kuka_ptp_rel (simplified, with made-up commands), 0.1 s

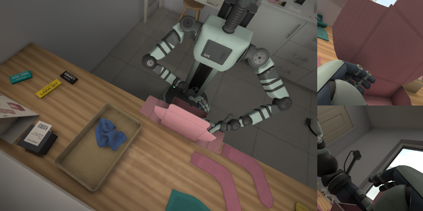R joints 64 28 54 116 -61 11 -135, 389 97 835, 46 77 -44, 25 37 90, 81, tips 13 -8 104, 18 84 106, 3 87 105, -11 87 102. L joints 44 63 105 108 -7 -14 -30, 485 101 837, -5 -99 -9, -100 5 5, 44, tips 13 -11 105, 18 -67 105, 4 -67 105, -11 -67 102. Torso joints 624. Base. Camera 915 -48 1664, -44 -11 -89, -45 88 11

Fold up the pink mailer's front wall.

R: PTP_REL {A1 0.58, A2 -0.20, A3 0.33, A4 -0.90, A5 0.57, A6 0.10, A7 1.29}
R: GRIP(80.2)
R: SET_thumb({thumb_x -0.4, thumb_y -1.1, thumb_z 0.0})
L: GRIP(43.5)
